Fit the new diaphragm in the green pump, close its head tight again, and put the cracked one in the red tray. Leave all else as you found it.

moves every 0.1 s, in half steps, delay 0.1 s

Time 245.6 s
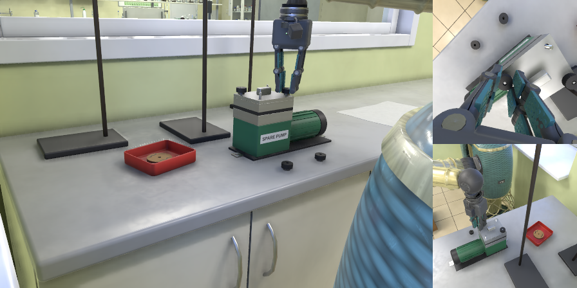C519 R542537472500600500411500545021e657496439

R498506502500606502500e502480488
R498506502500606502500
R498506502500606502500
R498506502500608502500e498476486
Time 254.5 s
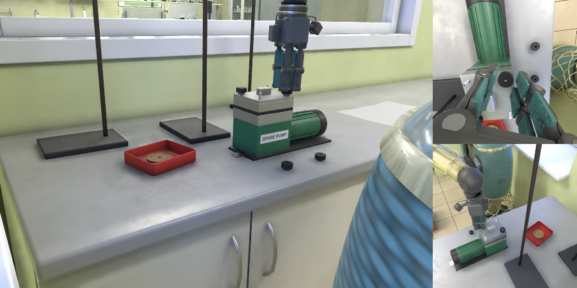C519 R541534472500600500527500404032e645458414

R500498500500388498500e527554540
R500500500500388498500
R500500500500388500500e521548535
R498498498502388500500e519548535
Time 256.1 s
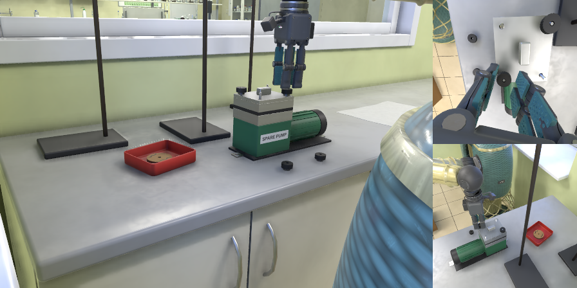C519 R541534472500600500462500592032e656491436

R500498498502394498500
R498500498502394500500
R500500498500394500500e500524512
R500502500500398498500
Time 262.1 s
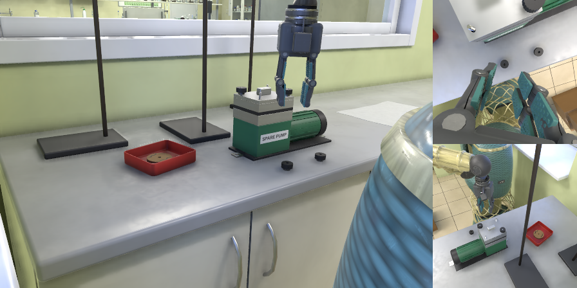C519 R540540443500600501600500506038e659473421

R499586494500418500500e502558541
R499590496500446500500e499548534
R500582498500472500500e496534526
R500564498e496522518
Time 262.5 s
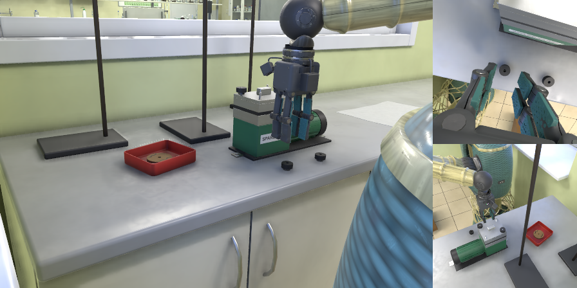C519 R540559443500600500583500556038e660486431

R498536498
hold
hold
hold
R500514500
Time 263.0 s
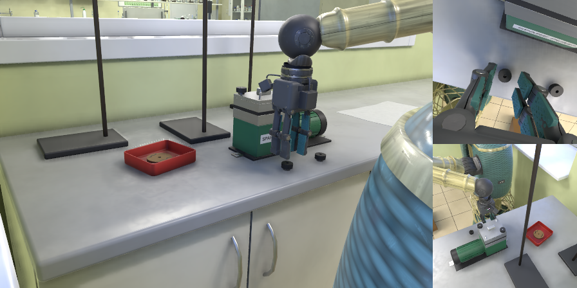C519 R540566443500600500582500557038e659488433

R500528500
R500532500
R498528500
R498522500
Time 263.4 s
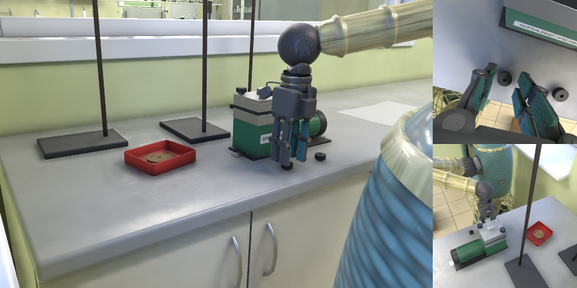C519 R540571443500600500582500557038e659489434

R500514500500500500462
hold
hold
R498500498
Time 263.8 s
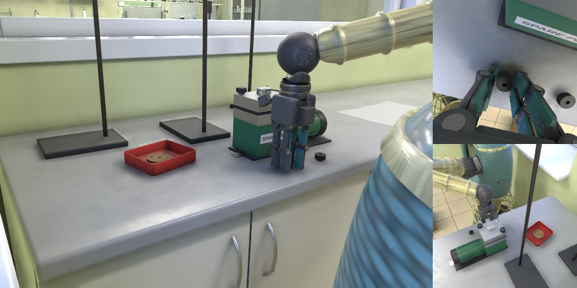C519 R540574443500600500582500557021e658490435

hold
hold
hold
R500472500e507498495
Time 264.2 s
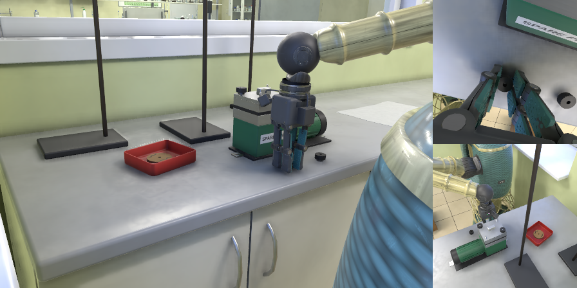C519 R540574443500600500582500557021e658490435

R500442500500494500500e510492489
R500424500500470500500e510492489
R498422500500442498500e509496493
R500430500500418498500e506504499
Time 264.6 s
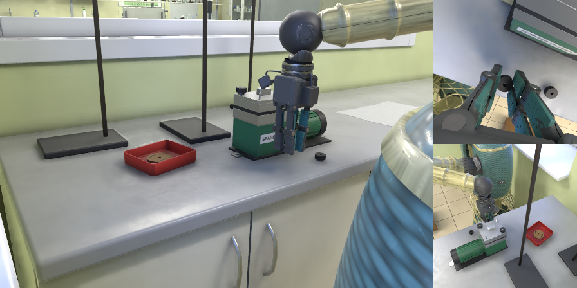C519 R540562443500600500572500569021e660489433

R500434500502404498500e506508503
R498436500502398500500e503510505
R498438502502396498500e499508506
R497438504500394498500e495506507
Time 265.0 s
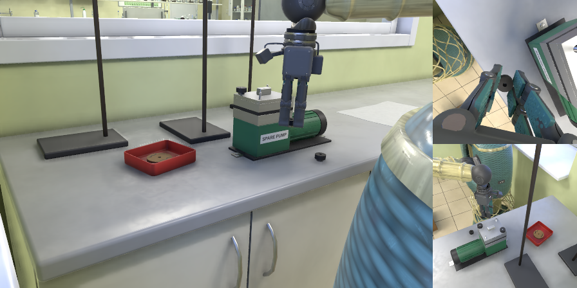C519 R540547443500600500509500600021e661490433

R495440505500396498500e491506509
R491442509502398498500e486504510
R486444512502400498500e480500511
R479454519500400498500e474502515
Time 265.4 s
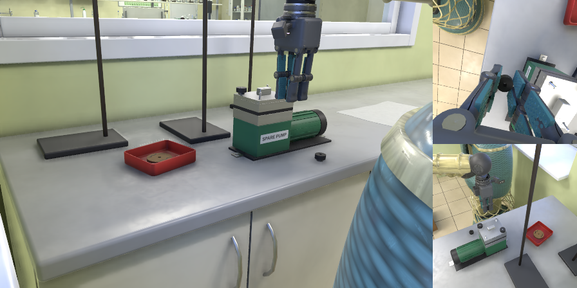C519 R539534444500600500437500577021e659492435

R469470532500400500500e465506519
R462484539502400500500e460508525
R462494541502400498500e458510526
R462500541502400498500e458514526
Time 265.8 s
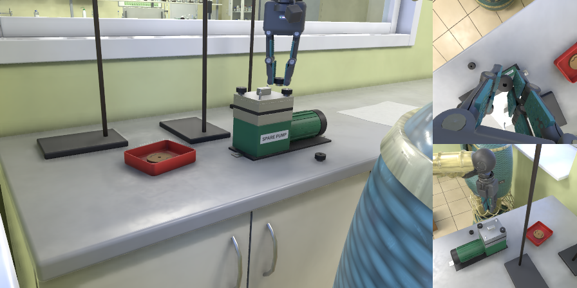C519 R532528451500600500401500513021e652492439

R465506537502400500500e462520525
R469508532502404500500e471520522
R479516519502426500500e479520517
R488522511502452500500
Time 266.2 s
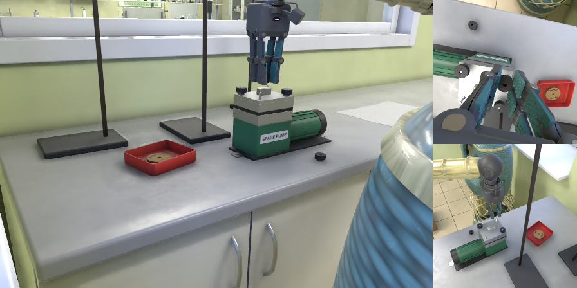C519 R525530459500600500416500445021e644496444

R495518503500474500500
hold
hold
hold
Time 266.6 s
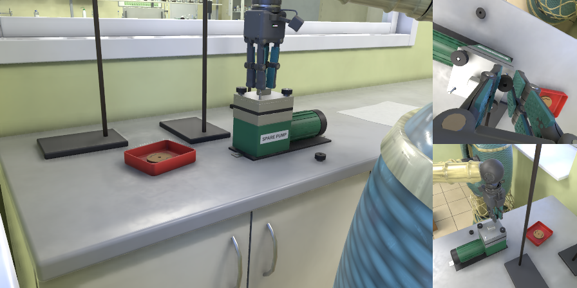C519 R524533460500600500427500432021e643499446

hold
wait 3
R498508498
R499516496
R500522498
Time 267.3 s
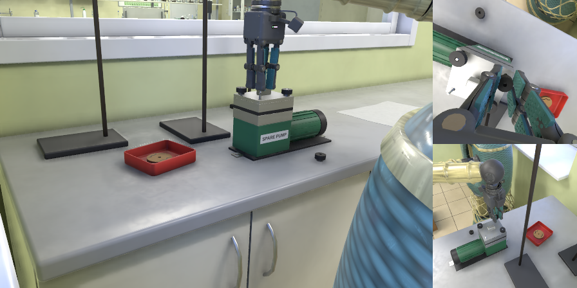C519 R524534460500600500427500432021e643499446

R500520500500506500500
R498514500500542500500
R498504500500582502500e503486492
R498500500500600502500
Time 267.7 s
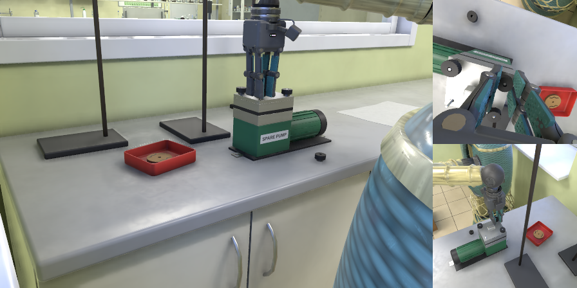C519 R524538460501600500414500449021e643499446

R498500500500604502500e504480488
R498500500500606502500
R498500500500608502500e504476486
R498500500500610502500
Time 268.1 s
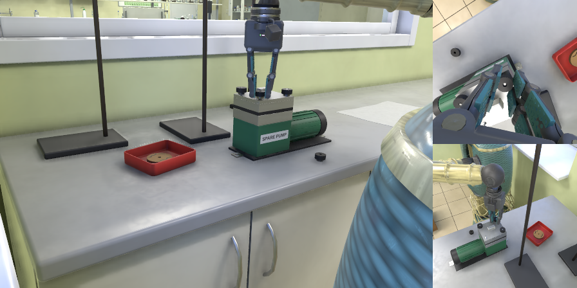C519 R524538460501600500403501525021e643494443

R498500500500608502500e502474484
R498500500500608502500
R498500500500608502500e500474484
R498500500500608502500
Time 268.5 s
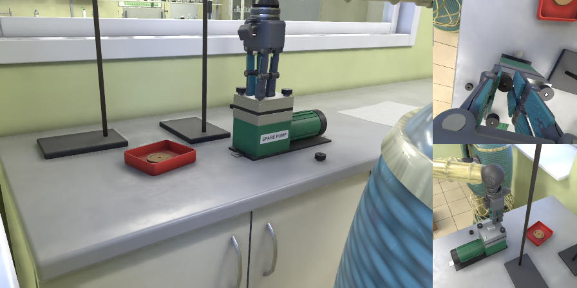C519 R524538460501600500452501588021e643488440

R498500500500608502500
R498500500500608502500e499468480
R496502499500608502500
R496502499500608502500e495466477
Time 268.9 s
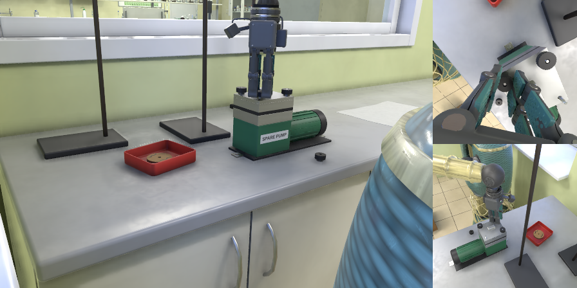C519 R524538460501600500531500595021e643481436

R496502499500608502500
R496502499500610502500e494464473
R496502499500608502500
R496502499500610502500e489458466
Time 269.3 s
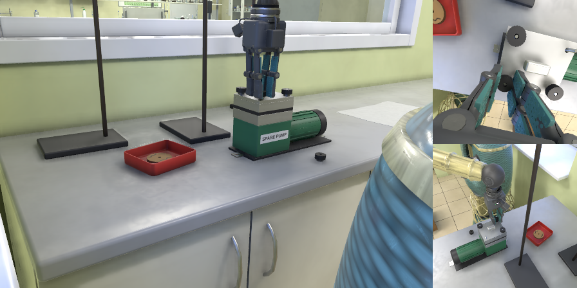C519 R525537460501600500590499543021e641473430

R496502499500614502500
R496502499500612502500e483452461
R496502499500614502500
R496502499500616502500e474446452
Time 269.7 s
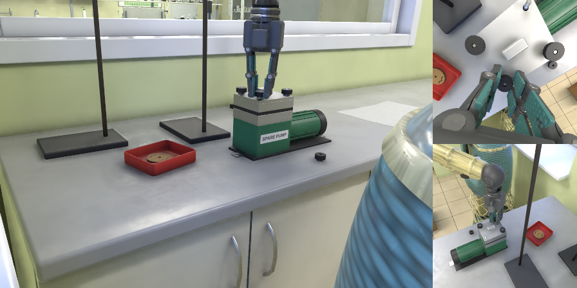C519 R525537460501600500592499461021e637462422

R496502497500618502500e467446449
R496502497500618500500e460444442
R496502499500610500500
R496502499500572500500e469466461
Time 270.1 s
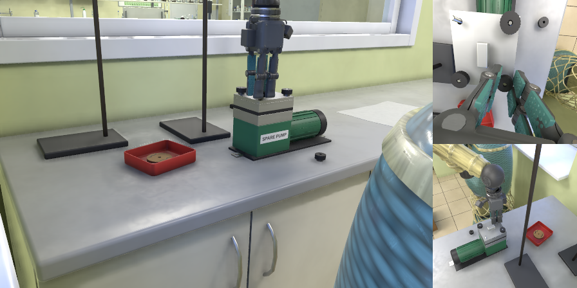C519 R525537460500600500529500404021e630450411

hold
hold
hold
R496502499500498500511
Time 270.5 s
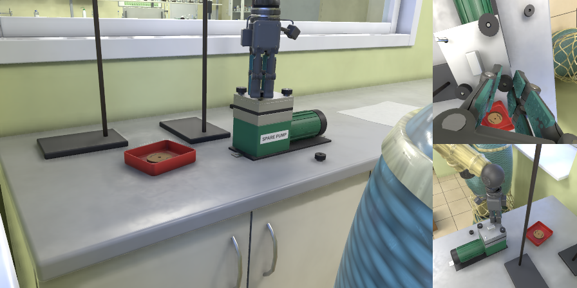C519 R525537460500600500508500400021e626446406

R496498499500494500500
R498484498500468500500
R500470498500438500500e531526526
R500478500502410500500e540542546
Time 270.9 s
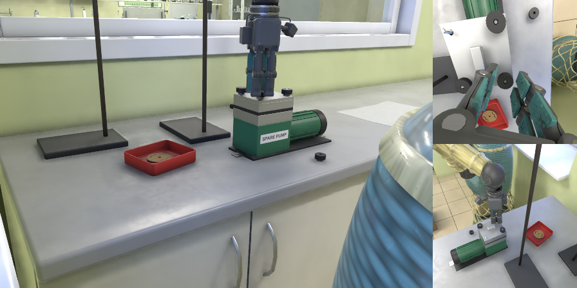C519 R524535460500600500524500403032e628447407

R500494502500392500500e539552556
R500500500500386500500e535558555
R500500500500384500500e531558553
R500500498502386500500e524554548
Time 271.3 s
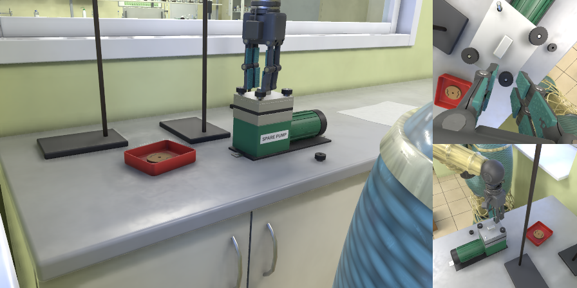C519 R524533460500600500586500449032e636457417

R498500500502388498500e520550543
R498500500500390498500
R498500500500390500500e513548538
R500500498500388500500
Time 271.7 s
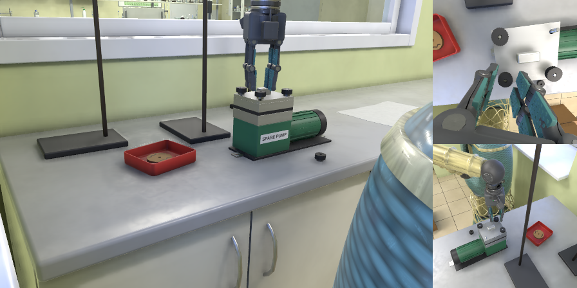C519 R524533460500600500595500530032e640468426

R502500500502390498500e510544532
R498498498502390498500
R498500498500394500500e506538527
R500500500500394500500
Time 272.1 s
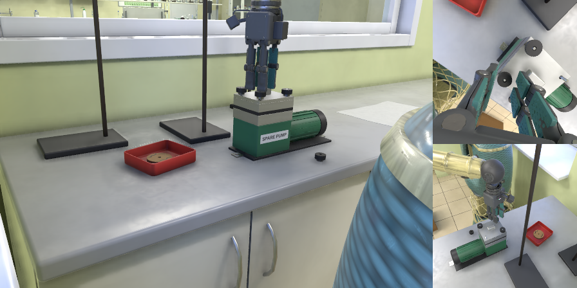C519 R524533460500600500542500591032e643477433

R500500500500394498500e503536523
R500500500502394498500
R498500498500394500500e501534520
R500498498500394500500
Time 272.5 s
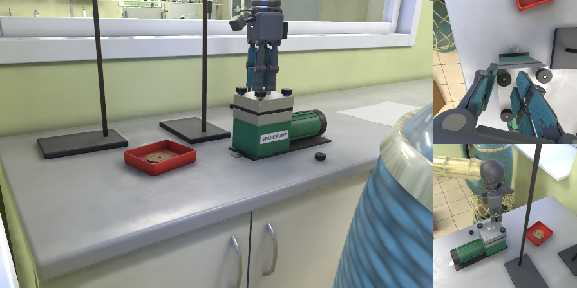C519 R524533460500600500464500593032e643485438

R500500500502396498500e501530518
R500500498502396498500
R498500498500394498500e500528516
R498500500500394500500
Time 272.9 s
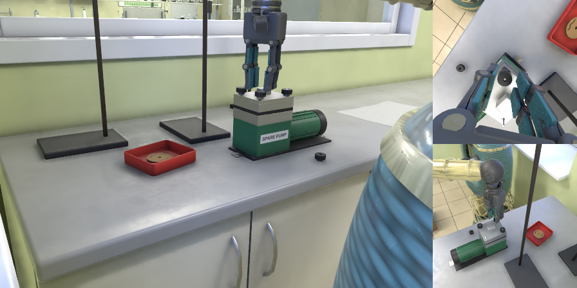C519 R525533460500600500409500541032e644491442

R500512500500402500500e500530516
R500524500502416500468e502532516
R500524500502448500500
R498512498500478500500
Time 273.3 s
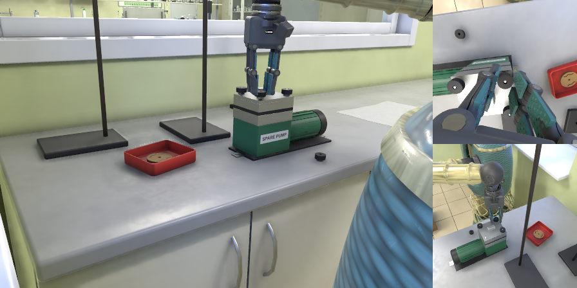C519 R524536460499600500403500475022e644498445

hold
R500508500500502498500
R500508500498532498500
R500508500498574500500
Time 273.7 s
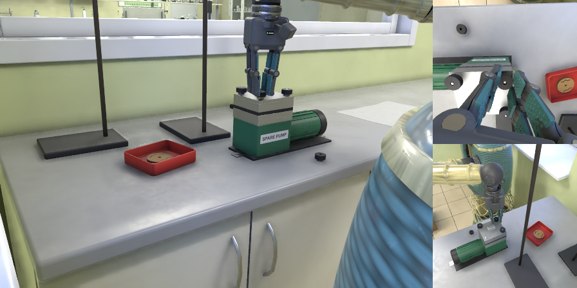C519 R524536460500600500404500473021e644498446

R500508500498598500500e502480488
R500508500498606500500e501482490
R498508500498608500500e502478488
R498508500500608500500e500474486
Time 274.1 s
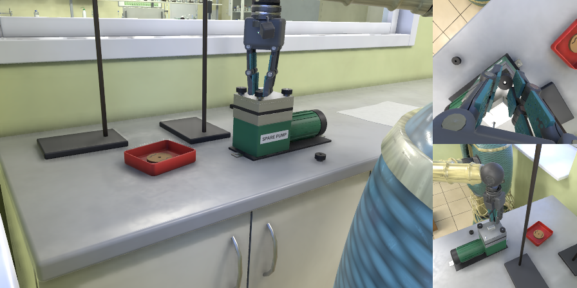C519 R524536460500600500409500542021e644494443

R498508500500606500500e500474484
R498508500498606502500e500474484
R498508500498610502500e500470482
R498508500498612500500e499468482
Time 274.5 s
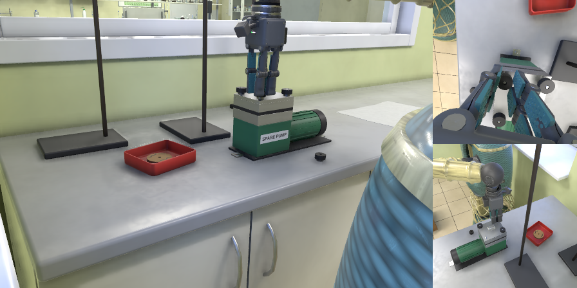C519 R525536460500600500466500594021e644488440

R498508500498610500500e497468481
R496508499498612500500e495466479
R496508499498612500500e493464477
R496508499498612502500e493464477
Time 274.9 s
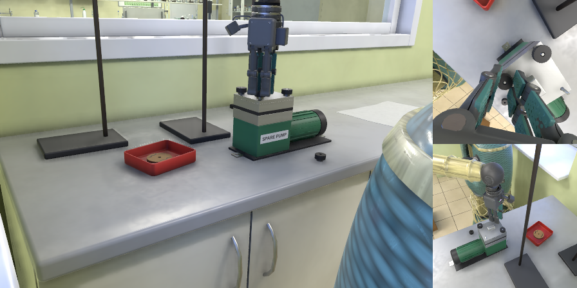C519 R525536460500600500545500590021e643481436

R496508499498612502500e493462475
R496508499498612502500e490460472
R496508499498614502500e488458468
R496510499498616502500e485456466
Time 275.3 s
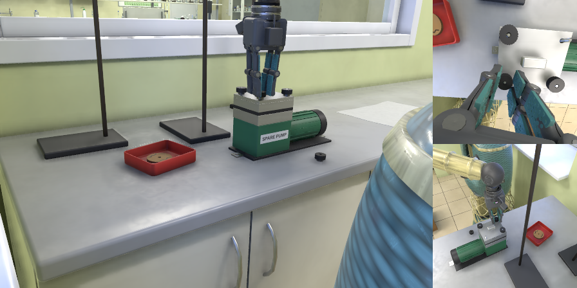C519 R525536460500600501596500529021e642473430

R496510499498616502500e483454463
R496510499498616502500e479452461
R496510499498616502500e475450458
R496510499498616502500e470448453
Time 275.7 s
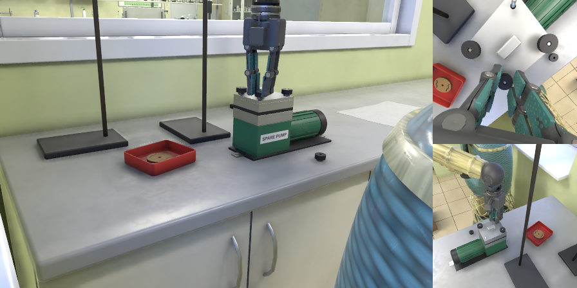C519 R525536460500600500585500447021e638462422

R496510499498620502500e465444449
R498510500498620500511e459444444
R498510500500586500500e467460459
R498506500500538500500
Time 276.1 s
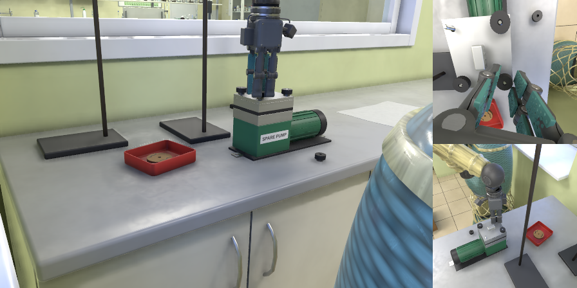C519 R524538460500600500517500401032e630450411

hold
R502498500
R500488500500478500500
R498474500500448500500e524520519
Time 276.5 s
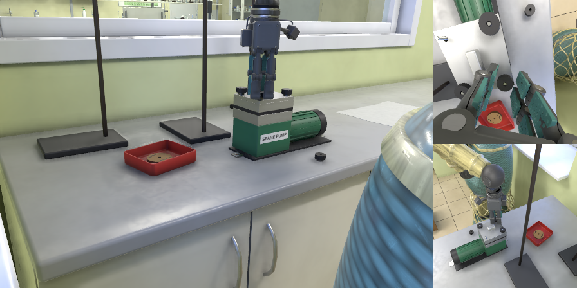C519 R524537460500600500510500401032e629448408

R500476500502418500500e533538537
R500488500502398500500e536550549
R500498500500388500500e531556553
R498500500500384498500e525556552
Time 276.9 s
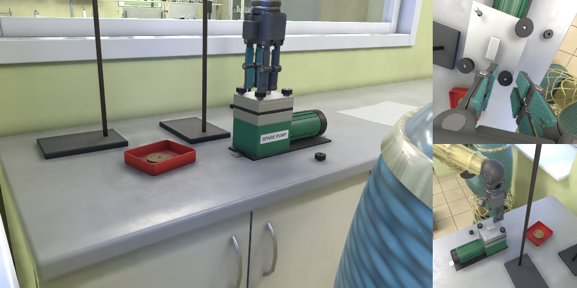C519 R524533460500600500569500427032e635456415

R498500500500386498500
R500500500500388500500e519550541
R500500500500388500500e519552541
R500500500502388500500
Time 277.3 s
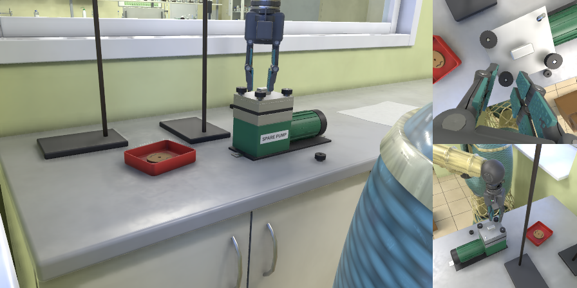C519 R524533460500600500600500504032e640467425

R498500500502390500500e510542532
R499500496500390498500
R500500498500392498500e506540529
R500500500500392500500
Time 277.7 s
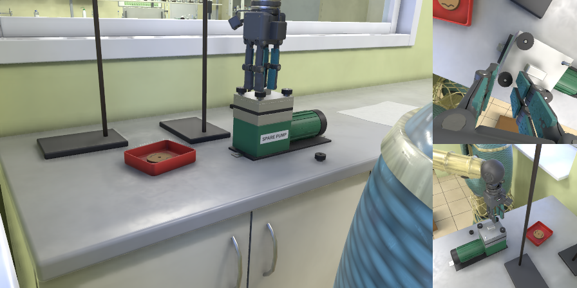C519 R524533460500600500565500576032e642476432

R500502500502392500500e505538525
R500500500502394500500
R500500500500396498500e501534520
R500498498500394498500
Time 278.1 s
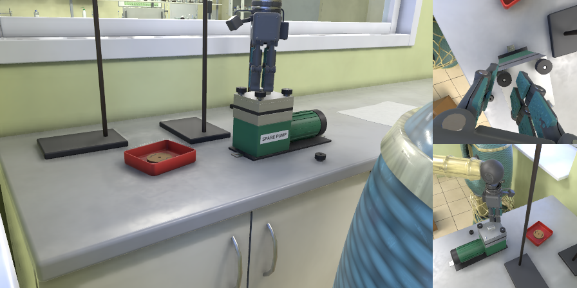C519 R524533460500600500490500599032e644484438

R500500500502394498500e499532520
R500500498502394500500
R498502498500394500500
R498500500500396498500e498528516
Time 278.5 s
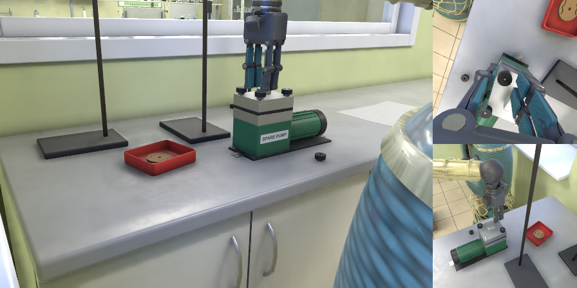C519 R525534460500600500421500562032e644491442

R500498500502396498500
R500508500502400500500
R500520498500414500500e502530514
R500524498500436498468e500528514
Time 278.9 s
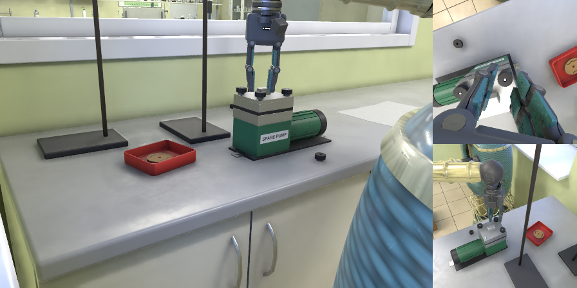C519 R525535460500600500400500491032e644496444

R498516500500468498500
hold
hold
hold
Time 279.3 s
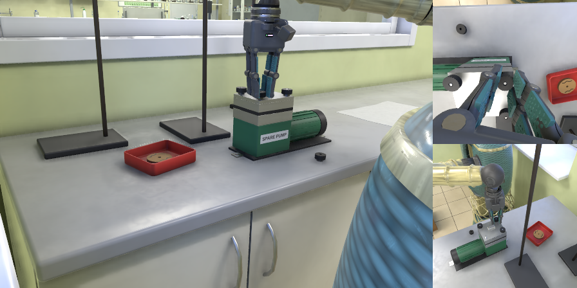C519 R524538460500600500405500470021e643500446

hold
R500500498500544500500
R500500498500586502500e503482490
R500500498500602502500
R498500498498604502500
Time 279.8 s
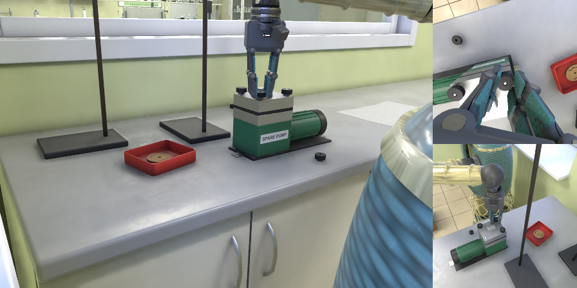C519 R524538460500600500400500501021e644498445

R498500498498606502500e502478488
R498500498500604502500
R498500498500604502500
R498500498500604502500e500476486
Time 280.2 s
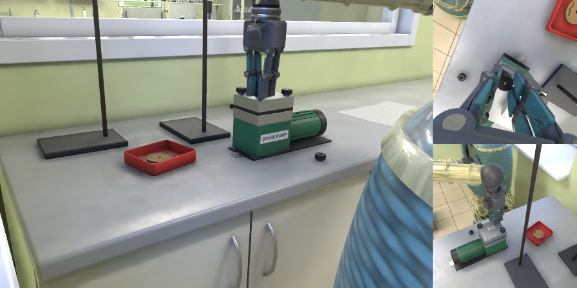C519 R525538460500600500430500572021e644492442

R496500499500608502500
R496500499498608502500
R496500499500608502500e499472482
R496500499500610502500
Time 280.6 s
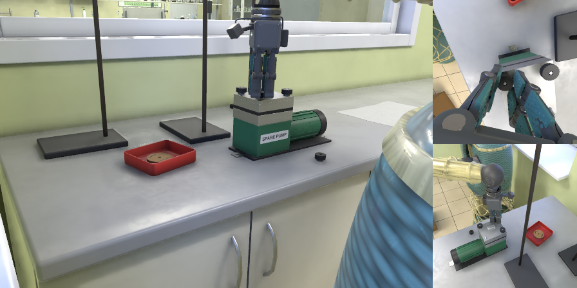C519 R525538460500600500502500600021e644485438

R496500499500610502500e495468479
R496500499500608502500
R496500501498608502500e493464475
R496500501500608502500
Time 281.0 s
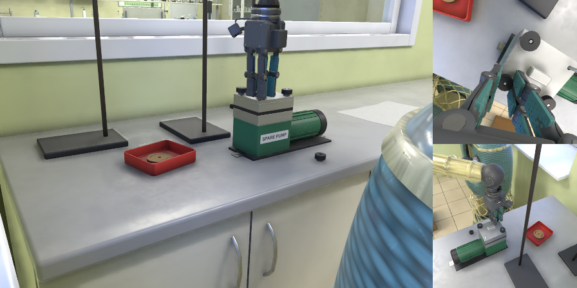C519 R525538460501600500575499567021e643478434

R496500501500610502500e492460473
R496502501500610502500
R496502501500610502500e487456466
R496502501500612502500
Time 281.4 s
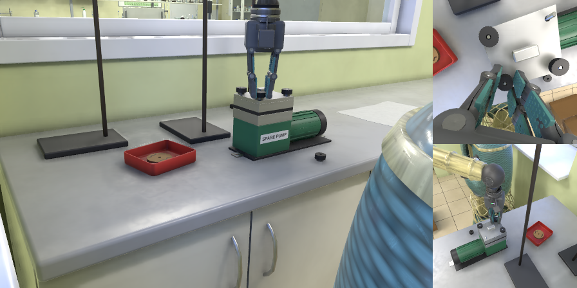C519 R525538460501600500600499491021e640469427

R496502501500614502500e479452459
R498502500500614502500
R498502500500616500500e471446449
R498502500500614500511
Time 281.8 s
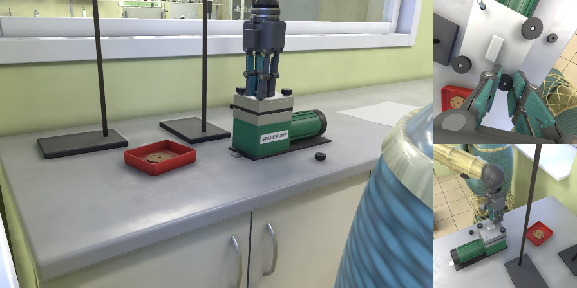C519 R524538460500600500560500420021e636458418

R498502500500574500500e475464464
R498502500500528500500
hold
R500496500500496500500
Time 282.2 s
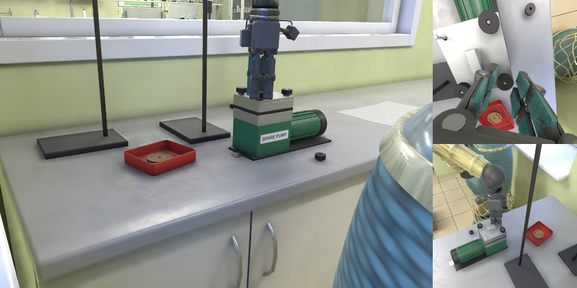C519 R524538460500600500508500400032e631451411

R498484498502472498500
R498472498502442498500e521524523
R500478500500412500500e533542541
R502492502500394500500e532552549
